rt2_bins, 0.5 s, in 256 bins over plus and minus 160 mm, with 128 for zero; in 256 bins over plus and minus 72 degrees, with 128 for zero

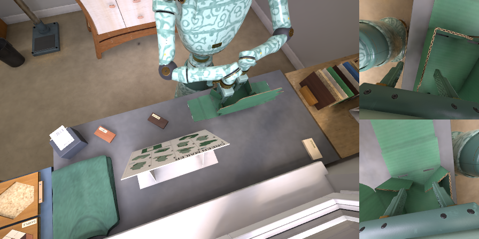R 397 -71 79, 2 0 -100, -100 9 -2, 61. L 335 54 52, 1 -1 -100, 100 -9 1, 70. Base. Camera 739 -452 872, -34 14 -93, 36 93 0

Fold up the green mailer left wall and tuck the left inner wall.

0 128 128 128 128 128 128 113 137 152 191 129 128 133 92 128 128 128
